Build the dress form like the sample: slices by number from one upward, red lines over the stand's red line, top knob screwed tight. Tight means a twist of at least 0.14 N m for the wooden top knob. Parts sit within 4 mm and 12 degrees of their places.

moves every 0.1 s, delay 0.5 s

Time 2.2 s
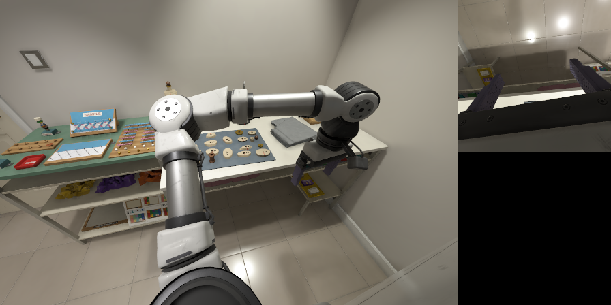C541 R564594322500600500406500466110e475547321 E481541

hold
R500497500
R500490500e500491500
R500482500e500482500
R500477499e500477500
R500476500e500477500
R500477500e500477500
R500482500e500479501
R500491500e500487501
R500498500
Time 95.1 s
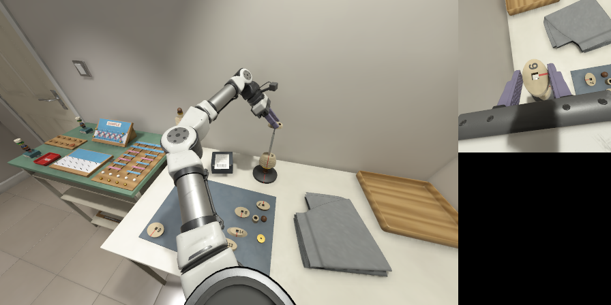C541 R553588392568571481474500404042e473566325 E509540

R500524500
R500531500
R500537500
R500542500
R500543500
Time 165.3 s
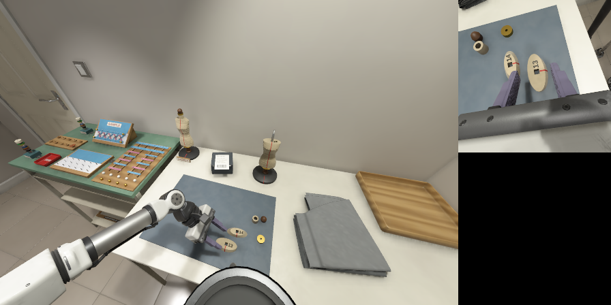C541 R496654302568571480472500404051e415581240 E509540

R510523497
R505518498500500500500
R502511499
R501505500
hold
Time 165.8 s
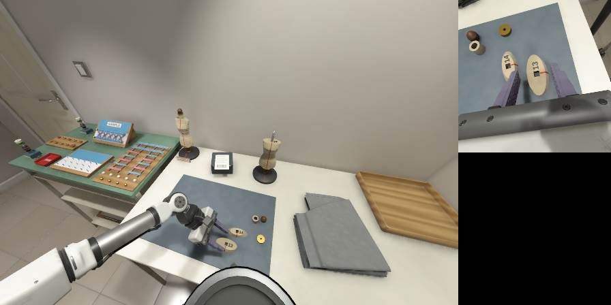C541 R499658302568571480472500404051e415582241 E509540

hold
R499500500500500500460
R500500500500500500460
R500500500500500500460
R500500500500500500460
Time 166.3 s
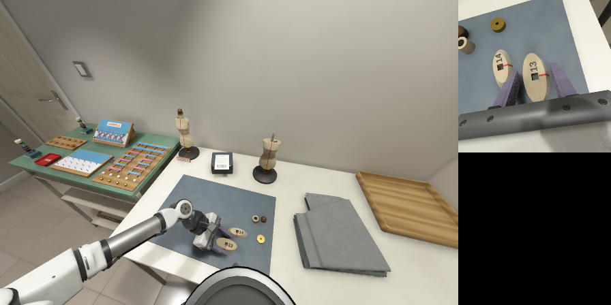C541 R501665301568571480472500404051e415587244 E509540

R500500500500500500490
R500500500500500500490
R500499500500500500490
R500493500
R500486501
R503479505
R507473511
R514470523
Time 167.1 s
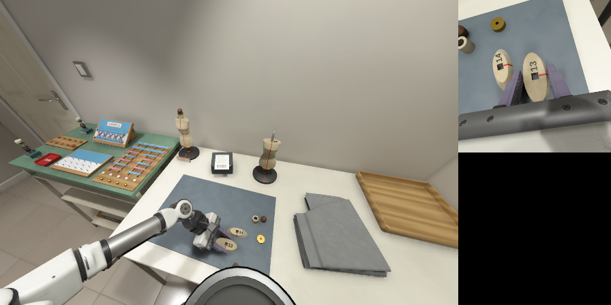C541 R501665301568571480472500404041e415587244 E509540

R519469533
R522468537
R522467537e508487540
R522466537
R521465537
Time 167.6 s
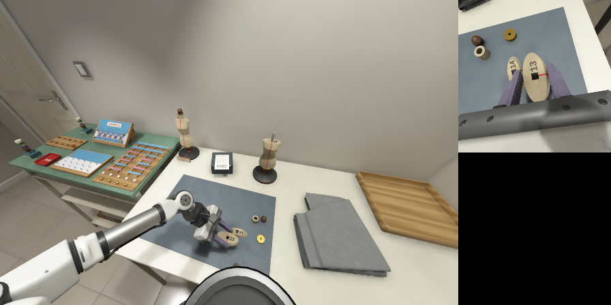C541 R503655304568571480472500404041e415583246 E509540

R521464536500499499500
R521464535
R520464534
R520463534e518482531
R520462534
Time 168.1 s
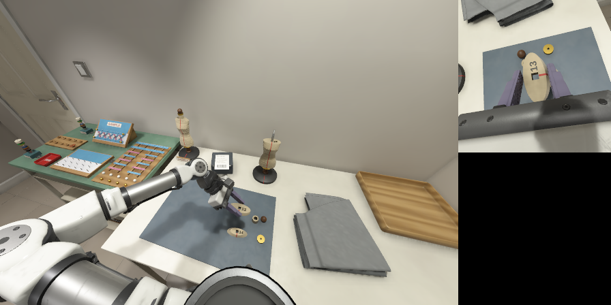C541 R515637325568571480472499404041e419576266 E509540

R520462534
R520463534
R520464535501499500500
R521464535
R521465535
